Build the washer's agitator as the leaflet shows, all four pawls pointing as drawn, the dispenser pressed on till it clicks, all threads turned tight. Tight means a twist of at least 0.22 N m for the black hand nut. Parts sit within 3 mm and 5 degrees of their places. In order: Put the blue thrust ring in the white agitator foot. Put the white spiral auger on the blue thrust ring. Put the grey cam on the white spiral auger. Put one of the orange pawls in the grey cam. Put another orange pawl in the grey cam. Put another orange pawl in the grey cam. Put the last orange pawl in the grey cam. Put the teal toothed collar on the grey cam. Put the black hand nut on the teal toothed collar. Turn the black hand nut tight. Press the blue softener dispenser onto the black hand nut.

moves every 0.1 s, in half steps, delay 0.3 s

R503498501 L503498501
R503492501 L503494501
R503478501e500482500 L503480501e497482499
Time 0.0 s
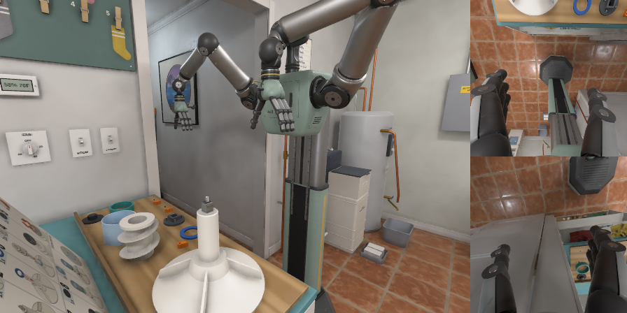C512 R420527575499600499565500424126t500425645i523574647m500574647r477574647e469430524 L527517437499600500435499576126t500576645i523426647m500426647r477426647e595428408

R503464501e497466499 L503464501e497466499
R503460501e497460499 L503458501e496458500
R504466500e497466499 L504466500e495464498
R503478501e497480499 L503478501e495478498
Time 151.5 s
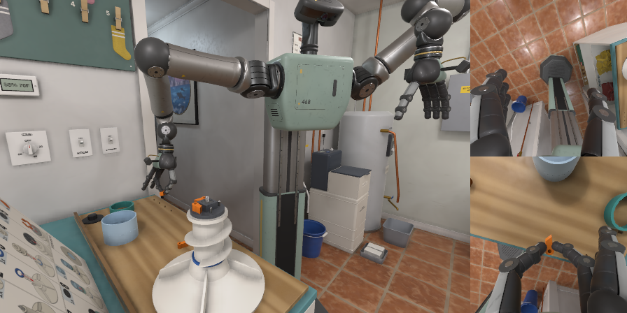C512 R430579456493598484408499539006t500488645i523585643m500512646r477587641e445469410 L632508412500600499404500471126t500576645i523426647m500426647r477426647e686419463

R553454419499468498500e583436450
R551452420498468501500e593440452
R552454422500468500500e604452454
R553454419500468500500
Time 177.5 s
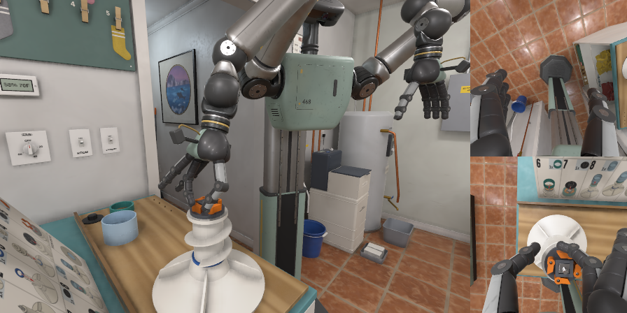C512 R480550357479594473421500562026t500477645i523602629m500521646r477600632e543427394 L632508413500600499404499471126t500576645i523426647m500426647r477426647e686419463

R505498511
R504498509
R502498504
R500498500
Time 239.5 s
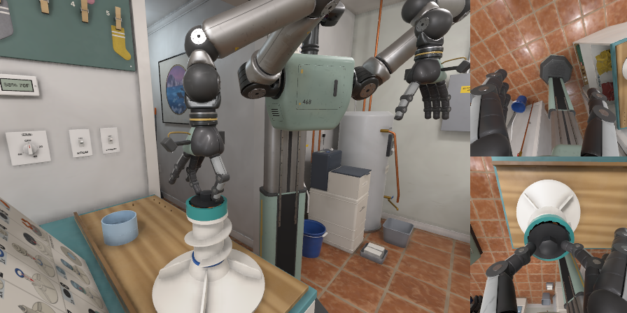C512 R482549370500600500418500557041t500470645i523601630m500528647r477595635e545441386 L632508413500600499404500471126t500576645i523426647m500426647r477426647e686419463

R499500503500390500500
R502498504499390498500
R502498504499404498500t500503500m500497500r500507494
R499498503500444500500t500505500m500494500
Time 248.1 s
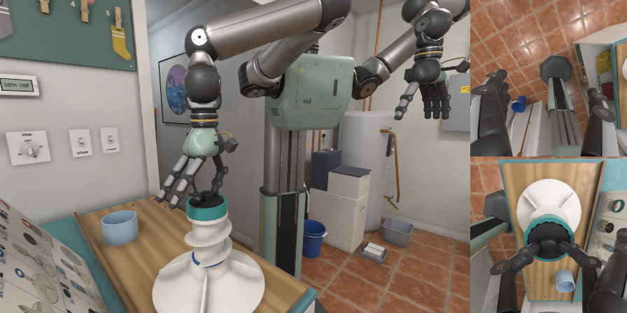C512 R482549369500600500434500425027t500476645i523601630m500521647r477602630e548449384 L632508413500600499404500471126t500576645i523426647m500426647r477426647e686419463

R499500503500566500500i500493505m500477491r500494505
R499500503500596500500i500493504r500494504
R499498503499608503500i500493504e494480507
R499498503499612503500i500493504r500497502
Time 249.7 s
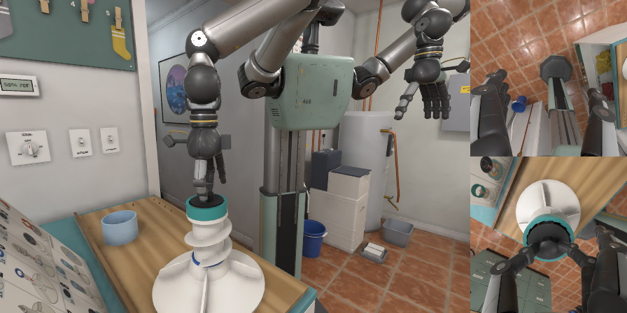C512 R482549370500600500522500597025t500477644i523578645m500520647r477589640e542436387 L632508413500600499404499471126t500576645i523426647m500426647r477426647e686419463

R501496502500562500500
hold
hold
hold
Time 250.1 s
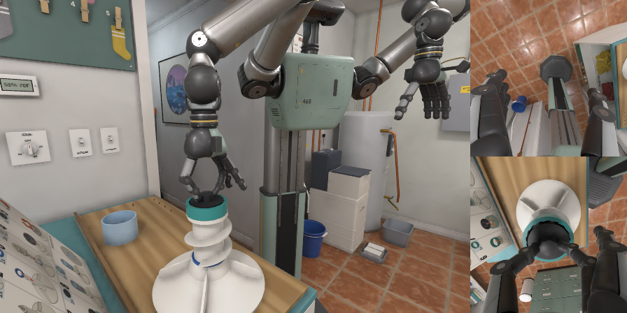C512 R482549370500600500583500556025t500477644i523578645m500520647r477589640e539432389 L632508413500600499404499471126t500576645i523426647m500426647r477426647e686419463

hold
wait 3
R499500503500510500500t500517494i500501499m500471487r500501499
R501504502500522500500t500528487i500502499m500457474
R501504502500540500500t500533483i500501499m500451466r500500499
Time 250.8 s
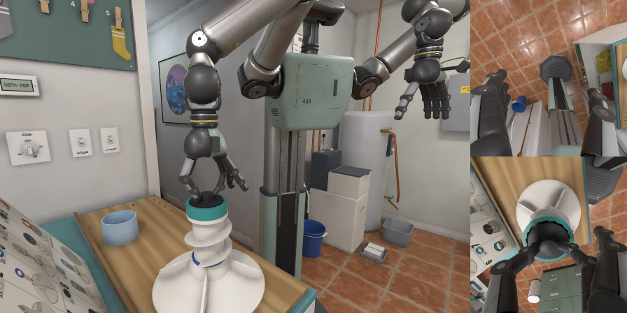C512 R482549370500600500585500553025t500477644i523578645m500520647r477589640e538431389 L632508413500600499404500471126t500576645i523426647m500426647r477426647e686419463

R501502502500554500500t500534482m500450465r500497502e486490504
R501502502500560500500i500499501r500494503
R501502502500562500500r500494503
R501502502500562500500r500496502
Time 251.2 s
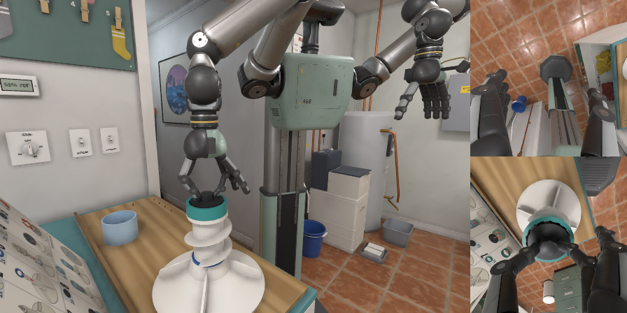C512 R482550370500600500594500533023t500478644i523579644m500519646r477588640e538431389 L632508413500600499404499471126t500576645i523426647m500426647r477426647e686419463

R501502502500562500500m500451466r500496502
R500502500500562500500
R500502500500558500500
R500502500498538501500r500497501
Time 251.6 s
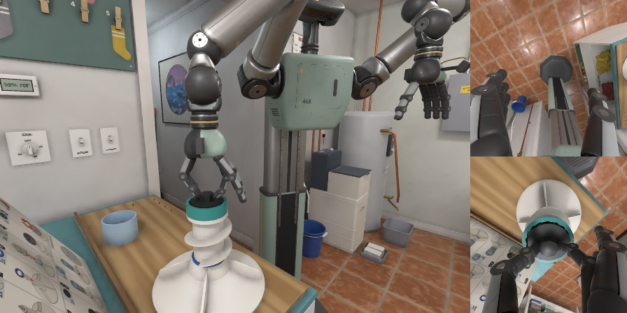C512 R482550370500600500599500488023t500478644i523579645m500519646r477582643e535428390 L632508413500600499404499471126t500576645i523426647m500426647r477426647e686419463

hold
R500500500500504500500
hold
hold
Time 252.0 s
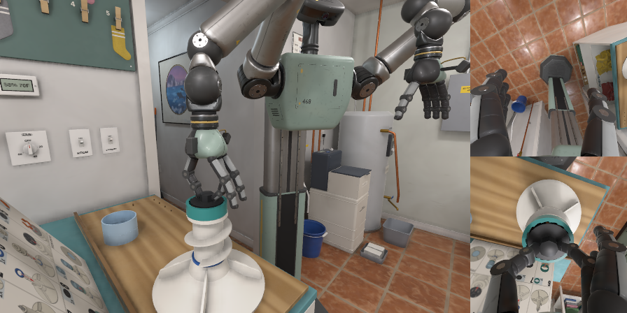C512 R482550370500600500590500457023t500478644i523578645m500519646r477578645e534426391 L632508413500600499404499471126t500576645i523426647m500426647r477426647e686419463

hold
R500502500500522500500
R500502500500538500500
R500500500498530501500
hold
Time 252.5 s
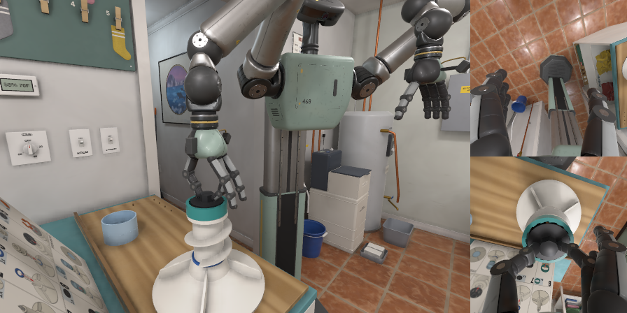C512 R482550370500600500590500457023t500478644i523578645m500519646r477578645e534426391 L632508413500600499404499471126t500576645i523426647m500426647r477426647e686419463

hold
Rt500526488m500460477
Rt500509497m500485495
Rt500499500m500500501
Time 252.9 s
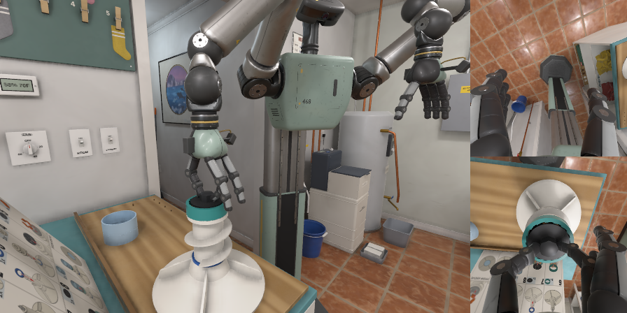C512 R483550370500600500581500442024t500478644i523578645m500519646r477578645e533426392 L632508413500600499404499471126t500576645i523426647m500426647r477426647e686419463

R500500500
Rm500501500
Rt500501500
Rt500499500m500503500
Rt500495500i500508496m500507500r500508496
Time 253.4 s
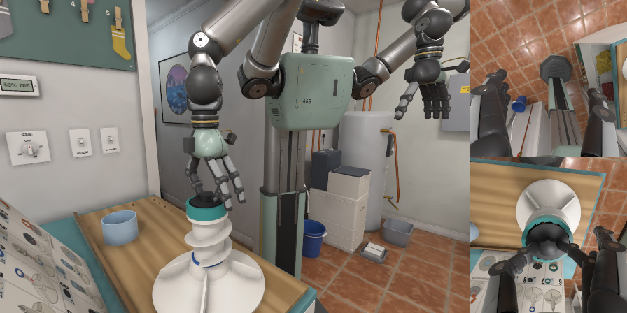C512 R483550370500600500581500441028t500475644i523578645m500521647r477578645e533425392 L632508413500600499404499471126t500576645i523426647m500426647r477426647e686419463

Rt500494500i500514492m500509500r500516491
Ri500514492m500509500r500517490
Rt500498500i500513491m500507500r500515490
Rt500501500i500510492r500510492
R499496503i500504496m500503501r500507495
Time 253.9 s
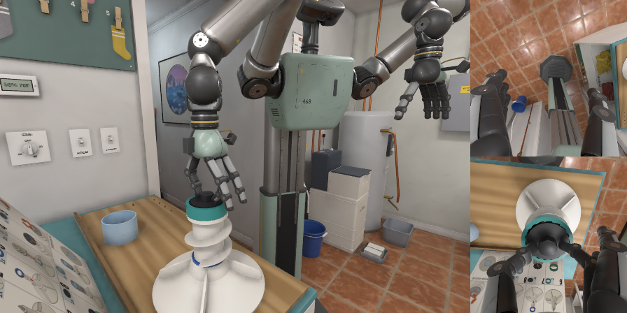C512 R483550370500600499580500441036t500471644i523585642m500525646r477585642e533425392 L632508413500600499404500471126t500576645i523426647m500426647r477426647e686419463

R499494503i500507494m500500501e495494504
R499488503t500509498i500505496m500485497r500499501
R500474504t500517495i500501499m500472491r500494505
R498456505t500495501i500504496m500504501r500501499
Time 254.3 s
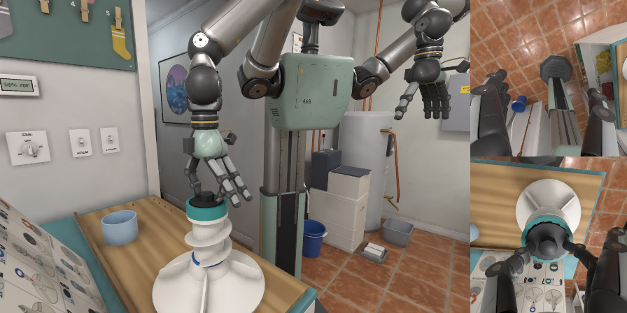C512 R483550370500600500580500441043t500470644i523596635m500531646r477600631e533425392 L632508413500600499404500471126t500576645i523426647m500426647r477426647e686419463

R480444515500504500500t500486502m500517503
R460444528500510500500t500481503m500524504
R435460540502514499500t500484501m500516501
R417480550502516499500t500486500m500513500
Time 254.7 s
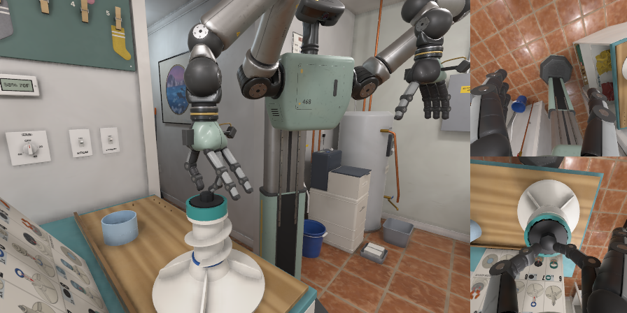C512 R482545370500600500580500441018t500479642i523599633m500515643r477599632e534421395 L632508412500600499404500471126t500576645i523426647m500426647r477426647e686419463

R415510551500520500500t500487500m500512500
R421536549500524500500t500487500m500512500
R422546548500524500500t500487500m500512500
R423548550501524502500t500487500m500511500e415528479
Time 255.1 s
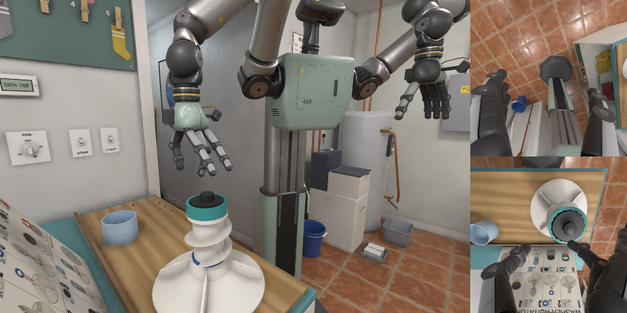C512 R470536378500600500574500433064t500459645i523603629m500541647r477602629e526416398 L632508413500600499404499471126t500576645i523426647m500426647r477426647e686419463

R424550551501522502500t500488500m500511500
R423548550498520501500t500488500m500511500
R423548550498520501500t500489500m500511500
R423548550501520502500t500491500m500510499
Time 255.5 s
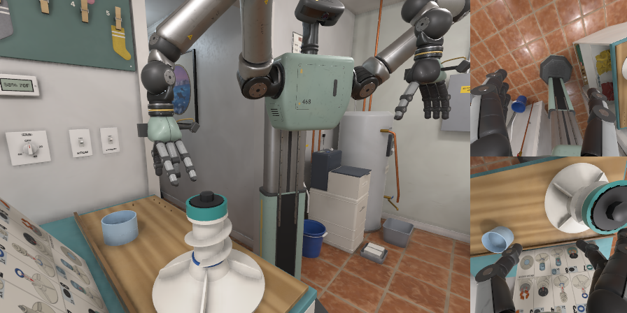C512 R453545388500600500561500421093t500444645i523603629m500555647r477602629e508421393 L632508412500600499404499471126t500576645i523426647m500426647r477426647e686419463

R425548549501520502500t500493499
R424548551498522501500
R426548551498522501500m500501500
R426548551501520502500t500498500
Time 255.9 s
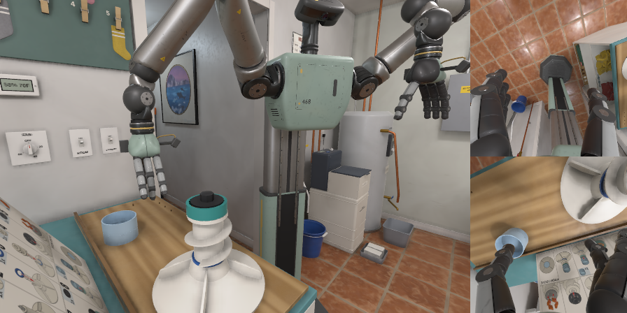C512 R436556399501600500548500412121t500431645i523603629m500569647r477602629e488430392 L632508413500600499404499471126t500576645i523426647m500426647r477426647e686419463

R425546549501520502500
R427546548498520501500
R434544545498520501500
R443540539499518503500
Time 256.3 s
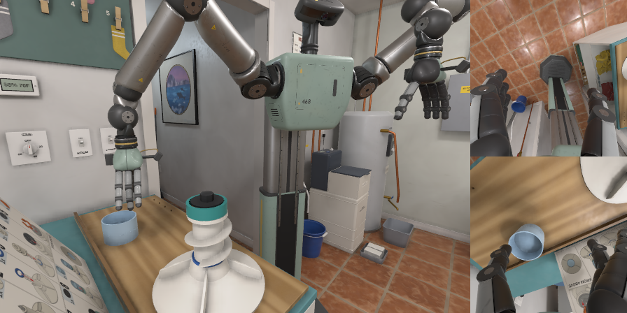C512 R420568409501600500534500406126t500427645i523603629m500572646r477602629e469440396 L632508413500600499404499471126t500576645i523426647m500426647r477426647e686419463

R465538525
R488534512
R497520503
R501506502
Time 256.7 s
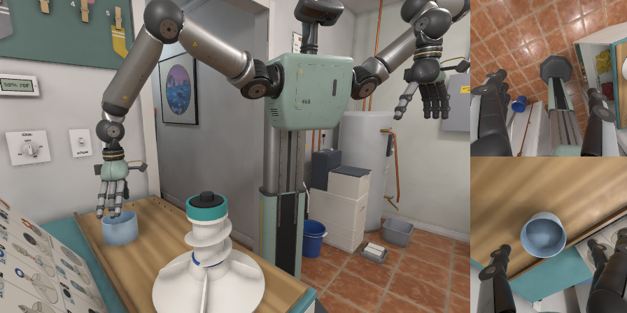C512 R405578418501600500519500402126t500426645i523603629m500572647r477602629e454450404 L631508413500600499404500471126t500576645i523426647m500426647r477426647e686419463

hold
R503498503500502500500
hold
hold
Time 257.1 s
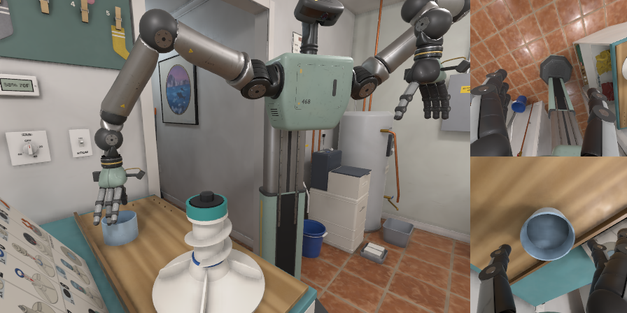C512 R403583419500600500519500402126t500426645i523603629m500572647r477602629e451454406 L632508412500600499404500471126t500576645i523426647m500426647r477426647e686419463

hold
hold
hold
R503498503
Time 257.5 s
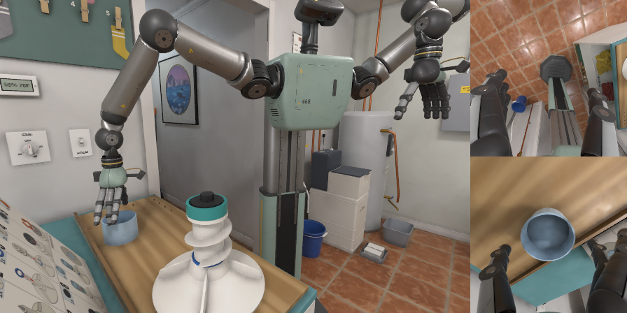C512 R403583419500600500518500402126t500426645i523603629m500572647r477602629e451454406 L632508413500600499404500471126t500576645i523426647m500426647r477426647e686419463

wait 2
R501498502
hold
Ri500499501r500499501
Rt500499500i500492507r500493506
Ri500482513m500501500r500482512
Rt500498500i500476515m500502500r500476515
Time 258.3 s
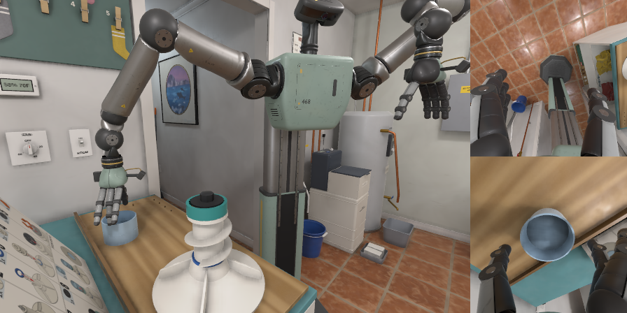C512 R403583419500600500518500402126t500426645i523603629m500572647r477602629e452454406 L632508413500600499404500471126t500576645i523426647m500426647r477426647e686419463

Ri500479511r500479511
hold
hold
Ri500498501
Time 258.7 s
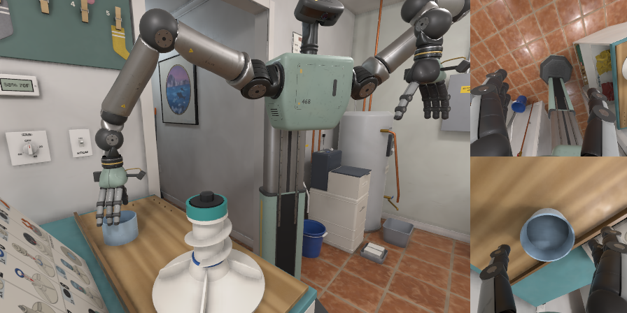C512 R403583419500600500518500402126t500424645i523583643m500574646r477583643e452454406 L632508413500600499404500471126t500576645i523426647m500426647r477426647e686419463

hold
R502506504t500504500i500495500m500496500r500496500
R500518504t500505500i500494500m500495500r500494500
R500528504t500505500i500495500m500495500r500495500
R500534506t500504500i500495500m500495500r500495500
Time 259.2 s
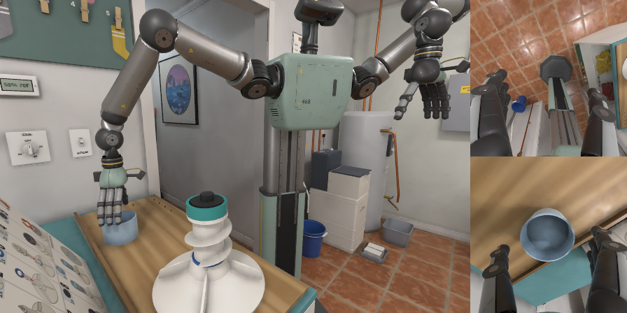C512 R403583419500600500518500402126t500424645i523574646m500574646r477574646e452454406 L632508413500600499404500471126t500576645i523426647m500426647r477426647e686419463

R500532504t500504500m500496500
R499528503i500501500m500501500r500499500
R502518504t500504502i500498501m500498501r500497501
R503506503t500499500i500499500m500499500r500499500
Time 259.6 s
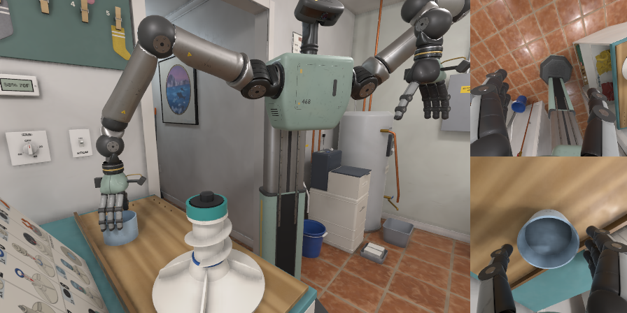C512 R403589420500600500518500402120t500430645i523567647m500568647r477567647e449458407 L632508413500600499404500471126t500576645i523426647m500426647r477426647e686419463

Rt500501500i500499500m500499500
Rt500508501i500496501m500497501r500496501
R501498502t500502499i500498500m500499500r500498500
Rt500502499i500497500m500497500r500496500
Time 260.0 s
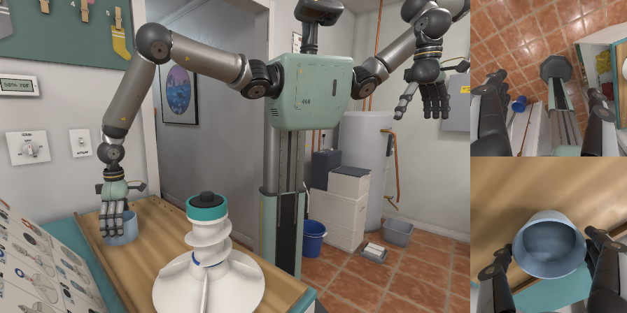C512 R403594420500600500518500402115t500433646i523565647m500565647r477564647e447460409 L632508413500600499404500471126t500576645i523426647m500426647r477426647e686419463

Rt500501499i500498499m500498499
Rt500502499i500497499m500497499r500497499
Rt500503499i500497499m500497499r500497499
Rt500503500i500495500m500496500r500496500
Rt500503500i500495500m500495500r500495500
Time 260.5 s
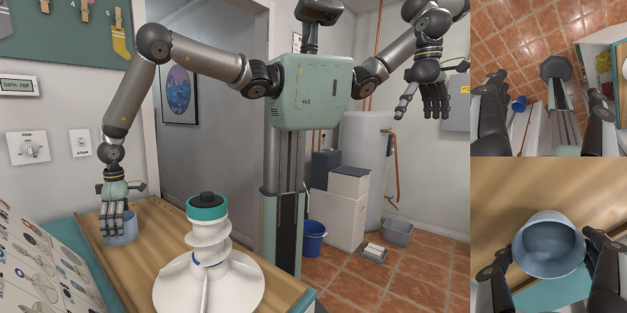C512 R403594420500600500518500402106t500438645i523560647m500561647r477559647e447461409 L632508413500600499404500471126t500576645i523426647m500426647r477426647e686419463

Rt500503500i500494500m500495500r500494500
Rt500504500i500495500m500500501r500495500
Rt500499500i500495500m500501500r500495500
Rt500504500i500498500m500496500r500498500
Rt500513502i500494501m500492501r500494501
Rt500521501i500490501m500489501r500490501
Rt500523501i500489501m500488501r500489501
Ri500487500m500486501r500487500
Rt500522500
hold
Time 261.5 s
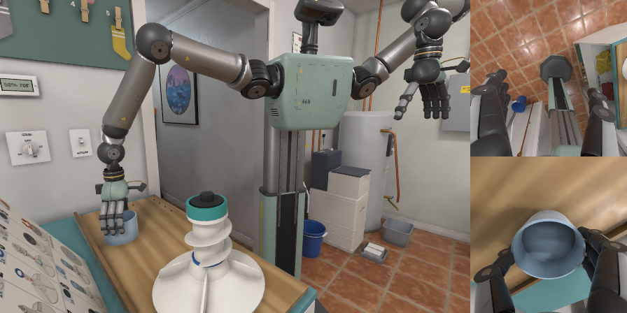C512 R403594420500600500518500402097t500442645i523553647m500557647r477552647e447461409 L632508413500600499404500471126t500576645i523426647m500426647r477426647e686419463

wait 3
R501480502
R504460500
R514452492500498500500
R525450483500496500500
R541444470500494500500
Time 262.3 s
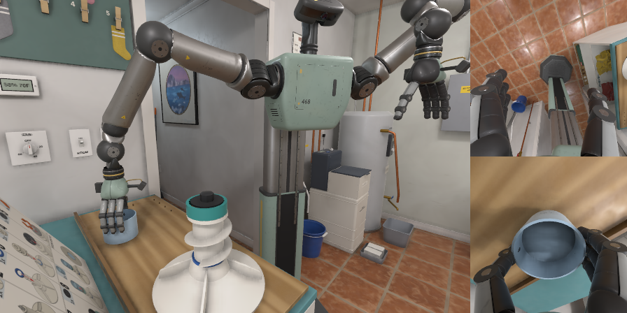C512 R403591420500600500518500402097t500442645i523552647m500557647r477552647e448460408 L631508413500600499404500471126t500576645i523426647m500426647r477426647e686419463

R552438459500494500500
R560434451500494500500
R562432450500492500500
R563432450500492500500
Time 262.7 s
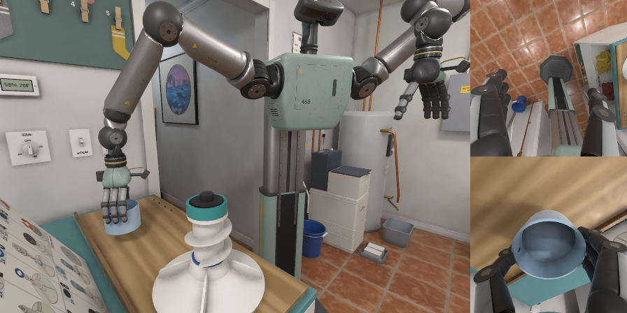C512 R409580414500600500521500402097t500442645i523552647m500557647r477552647e455451403 L632508413500600499404500471126t500576645i523426647m500426647r477426647e686419463

R563434450501492497500
R563432450501492497500
R562432450500492500500
R563432450500492500500
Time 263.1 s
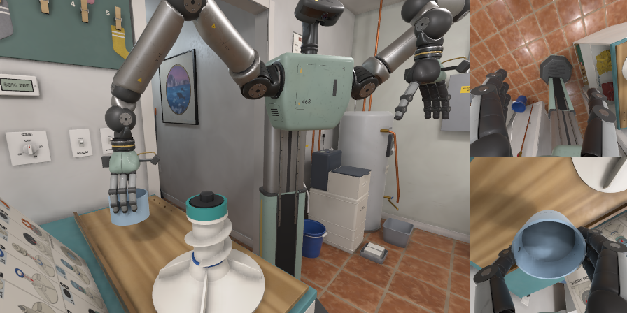C512 R422566402499600500527500404097t500442645i523552647m500557647r477552647e471438396 L632508412500600499404500471126t500576645i523426647m500426647r477426647e686419463

R564432447500492500500
R566436446499492498500
R568440445499492498500
R570448445500492500500
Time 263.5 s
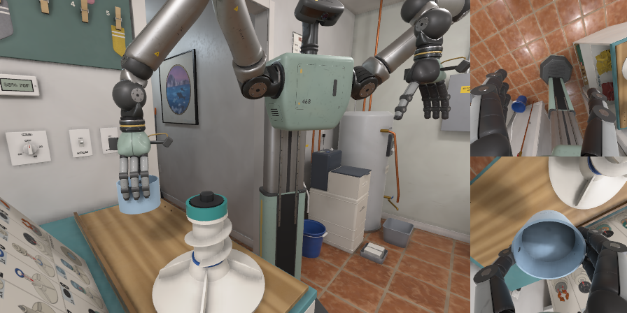C512 R436551391500600500532500405097t500442645i523552647m500557647r477552647e488426394 L632508413500600499404500471126t500576645i523426647m500426647r477426647e686419463

R573452441500494500500
R576458438500494500500
R574464439500494500500
R569470447499494498500e540486513
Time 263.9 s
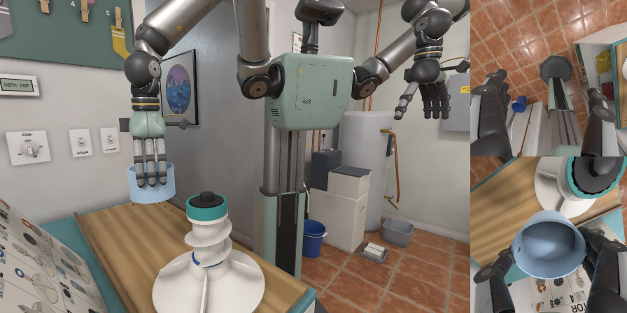C512 R451539378499600500538500408097t500442645i523552647m500557647r477552647e505418397 L632508413500600499404500471126t500576645i523426647m500426647r477426647e686419463

R560478462499494498500e530488514
R548488486
R539496505
R524500510
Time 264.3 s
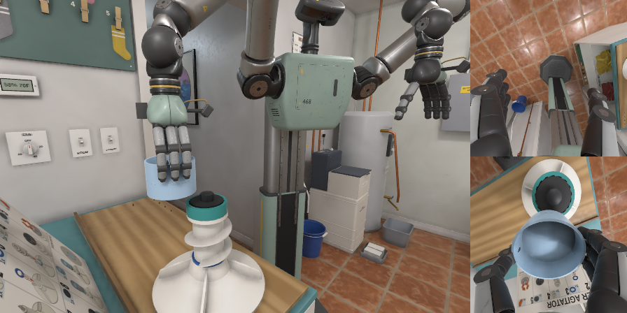C512 R466533365500600500542500409097t500442645i523552647m500557647r477552647e517414399 L632508412500600499404500471126t500576645i523426647m500426647r477426647e686419463

hold
hold
hold
R499498503
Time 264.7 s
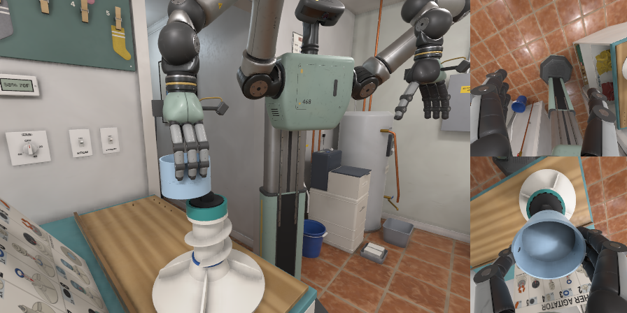C512 R473532365500600500543500410097t500442645i523552647m500557647r477552647e523413401 L632508413500600499404500471126t500576645i523426647m500426647r477426647e686419463

hold
hold
hold
hold
hold
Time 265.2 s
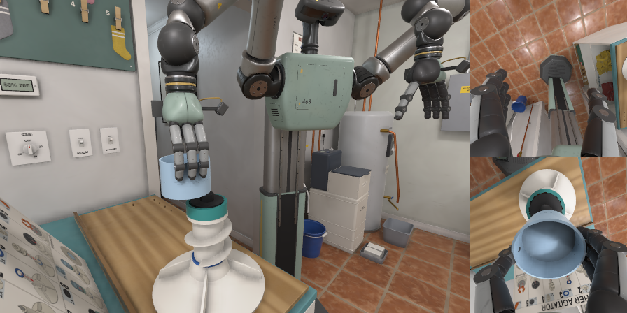C512 R472532365500600500543500410097t500442645i523552647m500557647r477552647e523413401 L632508413500600499404500471126t500576645i523426647m500426647r477426647e686419463

hold
hold
R500498504
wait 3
R515500511
R530504520
R541506526
R541508526501500497500
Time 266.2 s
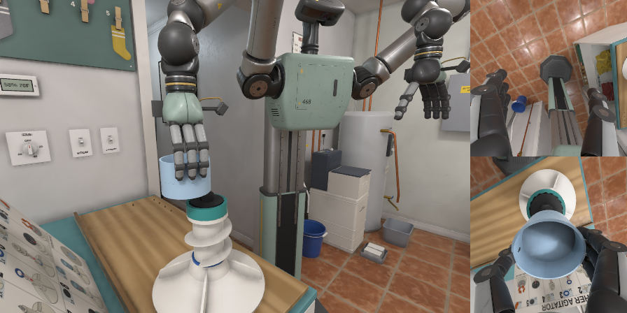C512 R472532365500600500543500410097t500442645i523552647m500557647r477552647e523413401 L632508413500600499404500471126t500576645i523426647m500426647r477426647e686419463

R524516516504500494500
R504526505505500491500
R494528500503500492500
R494522500502500495500
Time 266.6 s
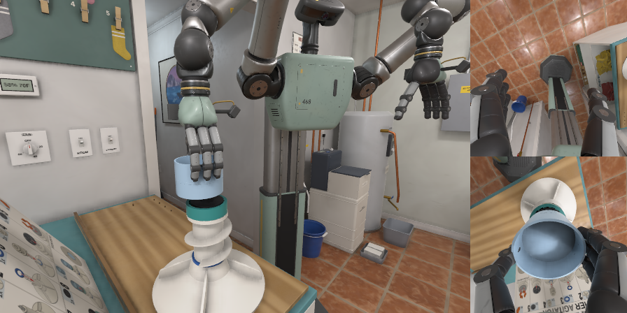C512 R480534369501600500543500410097t500442645i523552647m500557647r477552647e528412403 L632508413500600499404500471126t500576645i523426647m500426647r477426647e686419463

R499514503
R504506505499500498500
R507502506
R507500506
